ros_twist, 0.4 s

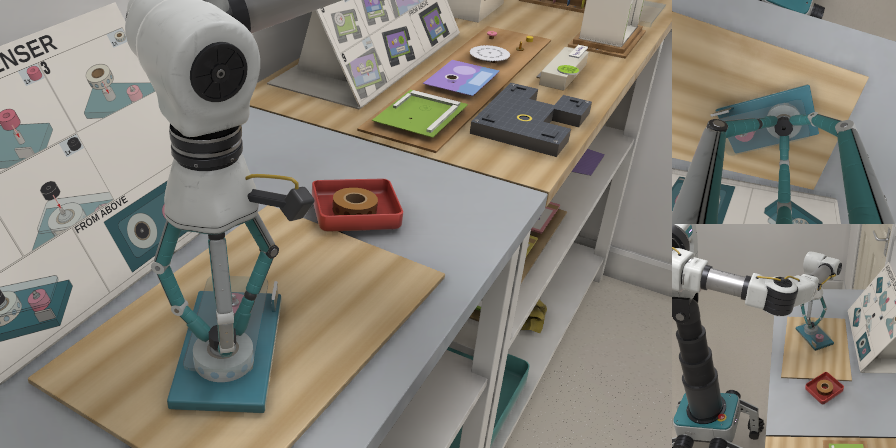R 501 116 59, 0 0 -100, 20 98 0, 21, tips 0 -17 198, 15 8 199, -15 9 199. Camera 73 537 592, 47 -68 -56, -81 -58 2

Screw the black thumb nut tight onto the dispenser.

twist: {linear: {x: -0.001, y: 0.003, z: 0.001}, angular: {x: 0.00, y: 0.00, z: 0.28}}
gripper: {position: 0.020}
thumb: {thumb_x: 0.000, thumb_y: -0.025, thumb_z: 0.008}
index: {index_x: 0.045, index_y: 0.011, index_z: 0.016}
middle: {middle_x: -0.039, middle_y: 0.026, middle_z: 0.018}
